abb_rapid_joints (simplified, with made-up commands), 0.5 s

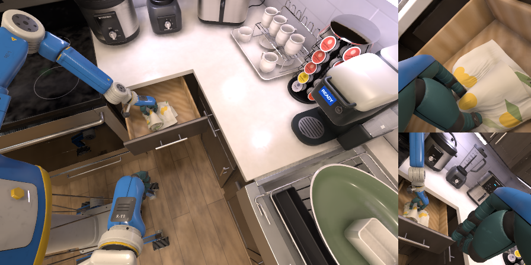R joints 53 64 -31 129 97 -54 -2, 442 -36 1169, 10 33 -94, 27 90 34, 0, tips 8 42 120, 21 46 124, 3 51 126. L joints 37 89 -82 111 15 -32 94, 461 420 802, 0 0 -100, -99 -17 0, 12, tips 15 -25 124, 16 -60 126, 6 -44 74. Torso joints 655. Base. Camera 552 -143 1609, 13 42 -90, 96 -28 0
T_ROB_R: MoveAbsJ [53.2,64.5,-31.1,128.9,96.7,-54.5,-2.4], v10, fine, tool0;
T_ROB_R: g_MoveTo 0.0;
T_ROB_R: Set_thumb [8.5,42.2,120.5];
T_ROB_R: Set_index [20.9,45.9,124.1];
T_ROB_R: Set_middle [3.2,51.5,126.3];
T_ROB_L: MoveAbsJ [36.9,88.8,-82.3,111.4,14.6,-32.5,94.4], v10, fine, tool0;
T_ROB_L: g_MoveTo 11.6;
T_ROB_L: Set_thumb [15.1,-25.3,124.5];
T_ROB_L: Set_index [15.6,-60.4,126.0];
T_ROB_L: Set_middle [6.2,-43.5,74.4];
Set_torso [654.7];
Set_base [0.0,0.0,0.0];

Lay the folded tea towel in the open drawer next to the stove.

T_ROB_R: Set_thumb [8.7,42.4,119.8];
T_ROB_R: Set_index [21.6,47.4,124.4];
T_ROB_R: Set_middle [4.1,48.4,125.3];
T_ROB_L: MoveAbsJ [36.8,88.8,-82.2,111.4,14.5,-32.5,94.5], v10, fine, tool0;
T_ROB_L: g_MoveTo 0.0;
T_ROB_L: Set_thumb [15.3,-35.2,125.0];
T_ROB_L: Set_index [17.0,-48.3,124.8];
T_ROB_L: Set_middle [6.4,-43.6,73.8];
